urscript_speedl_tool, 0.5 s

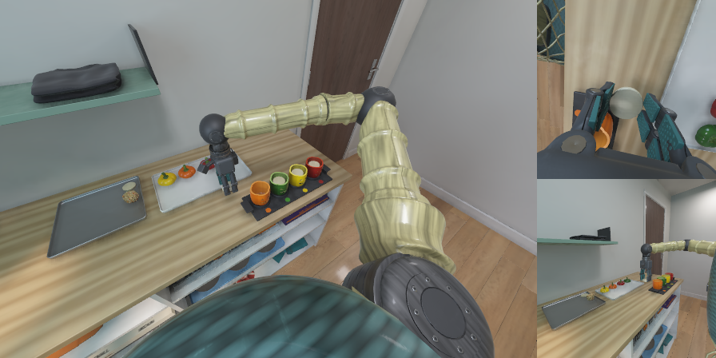R -153 495 459, -1 100 1, -48 -1 88, 50. Base. Head -29 45. Camera 1437, 0 71 70, 100 0 0

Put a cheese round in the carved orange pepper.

speedl(in_tool([-0.163, -0.066, -0.006, 0.00, 0.00, 0.00]), a=5)
rq_move(154)
set_base([0.000, 0.000, 0.000])
set_head([0.00, 0.00])
